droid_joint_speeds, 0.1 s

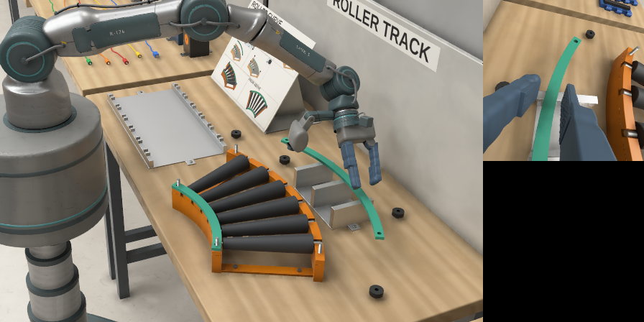R joints 36 72 53 -55 60 -69, 542 -593 954, -32 -64 -70, -90 44 1, 32. Torso joints 295. Base. Camera -552 -1433 1838, 56 64 -52, 77 -64 3

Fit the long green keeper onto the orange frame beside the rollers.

[-0.01, 0.20, -0.16, -0.01, -0.01, 0.04, 0.64, 0.000, 0.000, 0.000, 0.00]
